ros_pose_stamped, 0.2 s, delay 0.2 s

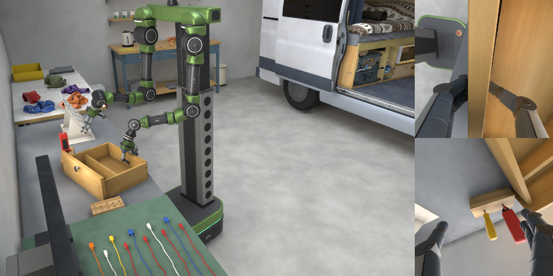R 530 -307 207, 50 -15 -85, 54 82 18, 126, tips 0 -73 146, 12 72 147, -12 72 147. L 433 16 53, -7 -5 -100, 100 5 -8, 8, tips 0 12 143, 12 -13 146, -12 -13 146. Base. Camera 1326 1597 1045, -63 -64 -43, -71 70 -1
right_pose: {position: {x: 0.5300, y: -0.3067, z: 0.2073}, orientation: {x: 0.299, y: 0.915, z: 0.009, w: 0.271}}
right_gripper: {position: 0.1261}
right_thumb: {thumb_x: 0.0000, thumb_y: -0.0734, thumb_z: 0.1456}
right_index: {index_x: 0.0115, index_y: 0.0721, index_z: 0.1465}
right_middle: {middle_x: -0.0115, middle_y: 0.0719, middle_z: 0.1467}
left_pose: {position: {x: 0.4334, y: 0.0164, z: 0.0531}, orientation: {x: -0.689, y: -0.724, z: 0.044, w: 0.009}}
left_gripper: {position: 0.0077}
left_thumb: {thumb_x: 0.0000, thumb_y: 0.0115, thumb_z: 0.1430}
left_index: {index_x: 0.0115, index_y: -0.0133, index_z: 0.1455}
left_middle: {middle_x: -0.0115, middle_y: -0.0132, middle_z: 0.1456}
base: {forward: 0.0000, left: 0.0000, turn_left: 0.000}

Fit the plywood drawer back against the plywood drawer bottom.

right_pose: {position: {x: 0.5306, y: -0.3075, z: 0.2067}, orientation: {x: 0.300, y: 0.915, z: 0.009, w: 0.271}}
right_thumb: {thumb_x: 0.0000, thumb_y: -0.0738, thumb_z: 0.1452}
right_index: {index_x: 0.0115, index_y: 0.0720, index_z: 0.1470}
right_middle: {middle_x: -0.0115, middle_y: 0.0720, middle_z: 0.1471}
left_pose: {position: {x: 0.4392, y: 0.0135, z: 0.0546}, orientation: {x: -0.694, y: -0.719, z: 0.046, w: 0.006}}
left_gripper: {position: 0.0000}
left_thumb: {thumb_x: 0.0000, thumb_y: -0.0223, thumb_z: 0.1210}
left_index: {index_x: 0.0115, index_y: 0.0208, index_z: 0.1246}
left_middle: {middle_x: -0.0115, middle_y: 0.0217, middle_z: 0.1227}
base: {forward: -0.0001, left: 0.0000, turn_left: 0.000}
